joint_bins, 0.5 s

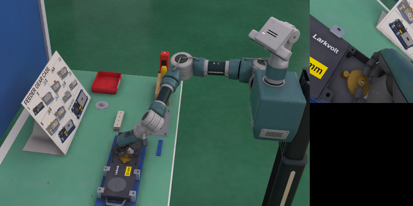R joints 85 11 -103 86 -132 71 -92, 600 97 34, 0 0 -100, 100 -1 0, 12, tips 17 28 106, 17 67 107, 6 43 74, -10 40 66, -21 39 59. Torso joints 688. Base. Camera 387 1287 1236, 7 -79 -60, -99 -11 3

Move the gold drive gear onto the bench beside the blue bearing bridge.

128 127 127 128 127 128 128 14 128 132 128 128 124 128 128 128 128 128 128 128 128 128 128 128 128 128 128
